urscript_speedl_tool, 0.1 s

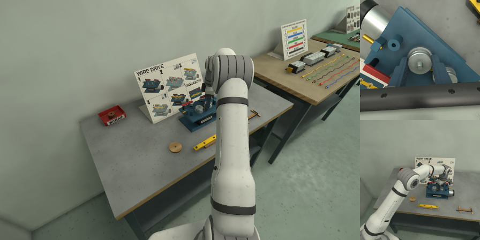R 155 581 751, 0 100 0, -19 0 -98, 38. Base. Camera 696, 0 69 73, 100 0 0

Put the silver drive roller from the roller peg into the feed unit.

speedl(in_tool([0.000, -0.001, 0.022, 0.00, 0.00, 0.00]), a=5)
rq_move(253)
set_base([0.000, 0.000, 0.00])
